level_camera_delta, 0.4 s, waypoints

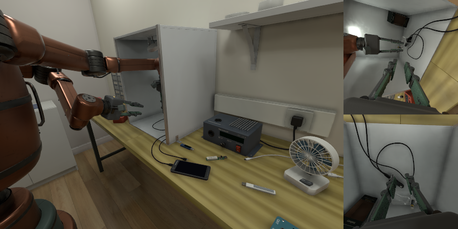R -47 314 888, 0 100 1, -86 0 52, 32. L -189 251 748, 53 35 77, -33 92 -20, 27. Camera 393, -2 36 93, 100 7 0

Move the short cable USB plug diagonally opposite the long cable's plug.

done
